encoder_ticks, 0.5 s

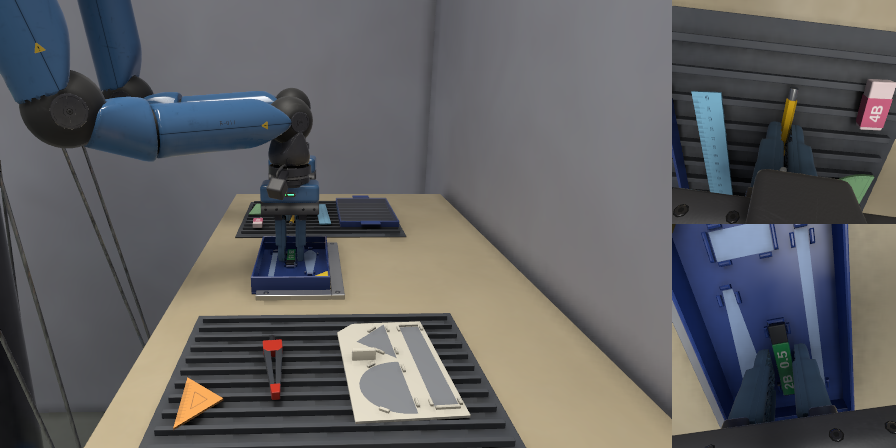R joints -30 10 82 0 -92 -59, 439 -5 15, 0 0 -100, -100 0 0, 21. L joints 2 0 95 0 -95 -97, 435 226 20, 0 0 -100, -100 9 0, 7. Torso joints 807. Base. Camera 472 -848 317, 5 96 -29, 100 -5 1
1701,2157,2982,2047,1005,1372,21,2067,2046,3127,2050,971,949,7,807,0,0,2048

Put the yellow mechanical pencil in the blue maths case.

1746,2126,3110,2047,910,1321,25,1995,2041,3212,2050,891,1027,0,807,0,0,2048
